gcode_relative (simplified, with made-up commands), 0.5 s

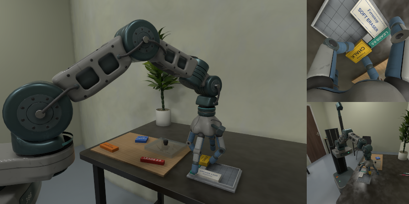R 700 54 41, 0 0 -100, -57 82 1, 33, tips 0 -25 157, 97 0 156, 0 27 157, -97 0 156. Camera 313 -456 355, 35 92 -17, 93 -36 -2

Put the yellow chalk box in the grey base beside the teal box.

G91 G1 X-2.1 Y-0.8 Z-7.8 A0.0 B0.0 C0.0 S18.1
